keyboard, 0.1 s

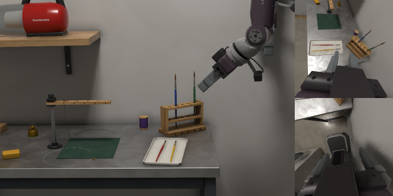R 376 233 1584, 0 100 0, 6 0 100, 94. L 165 312 1440, -63 69 36, 42 -9 90, 34. Camera 510, -1 24 97, 100 3 0

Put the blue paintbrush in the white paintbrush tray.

L> a4 f5 w9 i2 e2 j3
